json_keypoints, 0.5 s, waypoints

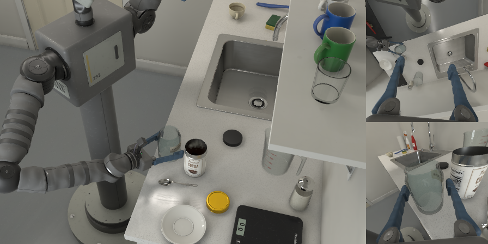R 436 -14 55, 17 96 -24, 99 -17 0, 106. L 324 241 538, 0 0 -100, 0 100 0, 124. Camera 1121 -766 1276, -43 52 -73, 76 65 2
{"right": {"points": [416.4, -128.8, 83.6, 374.3, -3.1, 55.1, 498.6, -24.9, 55.0]}, "left": {"points": [323.5, 241.3, 657.9, 323.5, 313.2, 537.9, 323.5, 169.2, 538.0]}}

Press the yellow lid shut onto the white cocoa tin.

{"right": {"points": [410.2, -166.8, 136.8, 368.3, -41.3, 107.2, 492.6, -63.1, 107.7]}}
